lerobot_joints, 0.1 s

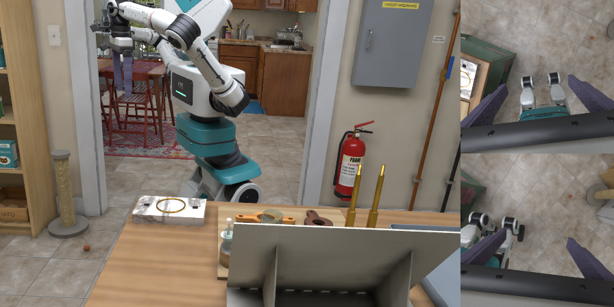R joints 10 115 19 126 -52 97 -140, 280 -340 232, 0 0 -100, 0 -100 0, 128. L joints 139 9 -100 79 138 -98 69, 372 -3 330, 0 0 -100, 0 -100 0, 128. Torso joints 278. Base. Camera 730 1376 608, -48 -80 -36, -87 50 5
{"right_j1.pos": 10.2, "right_j2.pos": 115.1, "right_j3.pos": 19.0, "right_j4.pos": 125.8, "right_j5.pos": -52.4, "right_j6.pos": 97.4, "right_j7.pos": -139.6, "right_grip.pos": 100, "left_j1.pos": 138.9, "left_j2.pos": 8.8, "left_j3.pos": -100.1, "left_j4.pos": 79.2, "left_j5.pos": 137.6, "left_j6.pos": -97.8, "left_j7.pos": 69.4, "left_grip.pos": 100, "t1.pos": 277.6, "forward.pos": 0.0, "left.pos": 0.0, "turn_left.pos": 0.0}

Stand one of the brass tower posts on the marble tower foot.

{"right_j1.pos": 10.2, "right_j2.pos": 115.1, "right_j3.pos": 19.1, "right_j4.pos": 125.8, "right_j5.pos": -52.3, "right_j6.pos": 97.3, "right_j7.pos": -139.6, "right_grip.pos": 100, "left_j1.pos": 138.9, "left_j2.pos": 9.0, "left_j3.pos": -100.1, "left_j4.pos": 79.4, "left_j5.pos": 137.6, "left_j6.pos": -97.9, "left_j7.pos": 69.4, "left_grip.pos": 100, "t1.pos": 277.6, "forward.pos": 16.0, "left.pos": 0.9, "turn_left.pos": 5.9}
